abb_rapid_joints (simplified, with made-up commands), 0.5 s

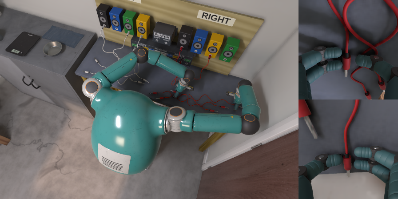R joints 95 109 -91 97 93 -71 11, 419 -581 862, 1 -19 -98, 100 0 1, 17, tips 0 -18 130, 12 17 130, -12 16 131. L joints 129 2 -91 70 107 -85 91, 367 -178 862, -1 19 -98, -100 3 1, 20, tips 0 20 129, 12 -18 130, -12 -17 130. Torso joints 408. Base. Camera -293 -224 1978, 43 16 -89, 36 -93 1
T_ROB_R: MoveAbsJ [95.2,108.9,-90.7,97.4,93.1,-70.7,11.4], v10, fine, tool0;
T_ROB_R: g_MoveTo 17.2;
T_ROB_R: Set_thumb [0.0,-17.6,129.8];
T_ROB_R: Set_index [11.5,17.1,130.1];
T_ROB_R: Set_middle [-11.5,16.2,131.0];
T_ROB_L: MoveAbsJ [129.4,1.8,-91.1,70.3,107.4,-85.2,90.6], v10, fine, tool0;
T_ROB_L: g_MoveTo 19.9;
T_ROB_L: Set_thumb [0.0,19.7,129.4];
T_ROB_L: Set_index [11.5,-17.8,130.3];
T_ROB_L: Set_middle [-11.5,-16.9,130.5];
Set_torso [408.1];
Set_base [0.0,0.0,0.0];

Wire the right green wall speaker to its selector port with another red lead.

T_ROB_R: MoveAbsJ [95.1,108.9,-90.7,97.4,93.0,-70.7,11.4], v10, fine, tool0;
T_ROB_R: g_MoveTo 4.0;
T_ROB_R: Set_thumb [0.0,-14.2,129.5];
T_ROB_R: Set_index [11.5,9.3,130.5];
T_ROB_R: Set_middle [-11.5,8.3,130.7];
T_ROB_L: MoveAbsJ [129.3,1.6,-91.4,70.1,107.2,-85.2,90.7], v10, fine, tool0;
T_ROB_L: g_MoveTo 14.0;
T_ROB_L: Set_thumb [0.0,22.1,129.4];
T_ROB_L: Set_index [11.5,-9.4,130.9];
T_ROB_L: Set_middle [-11.5,-7.8,130.5];
Set_base [0.2,0.0,0.0];
